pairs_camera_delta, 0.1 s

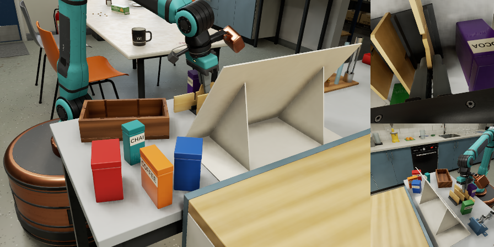R 65 -111 1045, 17 79 59, -51 -44 74, 4. Base. Camera 1334, 3 -87 -49

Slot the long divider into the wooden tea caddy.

position x=+0 y=-30 z=-19 rotation rx=-0.5 ry=+1.8 rz=+0.9 grip=-4 | base forward=+0 left=+0 turn_left=+0.0
